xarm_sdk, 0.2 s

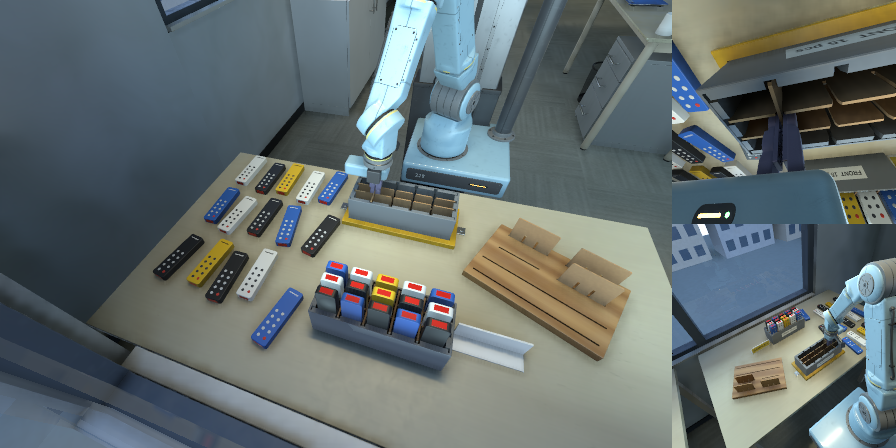R 422 -141 83, 1 0 -100, -1 100 0, 2. Base. Camera 999 -17 624, -61 -26 -75, -33 94 -5
arm.set_servo_cartesian([421.9, -140.5, 82.9, 179.9, 0.3, -179.6])
arm.set_gripper_position(21)
base.move(0.0, 0.0, 0.0)

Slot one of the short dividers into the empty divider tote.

arm.set_servo_cartesian([422.0, -140.5, 78.5, 179.9, 0.3, -179.6])
arm.set_gripper_position(0)
